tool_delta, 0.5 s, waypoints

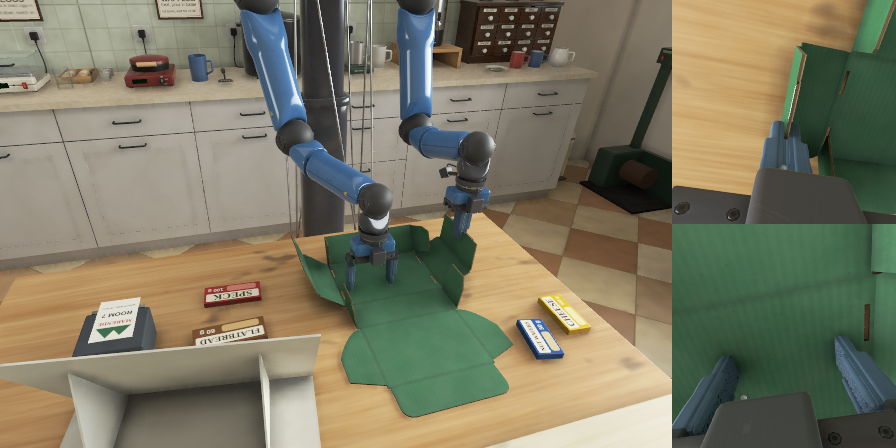R 94 668 828, 0 100 0, -96 0 -28, 93. L 322 581 916, -3 100 -5, -96 -4 -28, 2. Base. Camera 683, 1 52 85, 100 -2 0

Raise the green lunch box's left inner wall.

R498499518500499499501 L504558466500510500498 B500500500
